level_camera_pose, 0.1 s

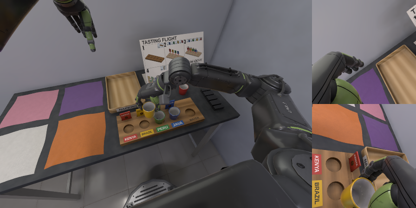R -33 407 320, 1 100 0, -95 1 30, 48, tips 14 13 124, 24 76 125, 6 76 125, -10 43 56, -22 42 51. L -224 179 443, 0 100 0, 31 0 -95, 96, tips 15 12 123, 21 -106 124, 4 -106 125, -13 -107 122, -28 -104 102. Base. Head -18 50. Camera 551, 0 77 64, 100 0 0
R492602330501600500405501530048t500500500i500500500m500500500r500500500l500500500 L444545361500600500531500405096t500500500i500500500m500500500r500500500l500500500 B500500500 E500500

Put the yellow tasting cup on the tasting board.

R485605327500600500405500530034t500512499i500495500m500493498
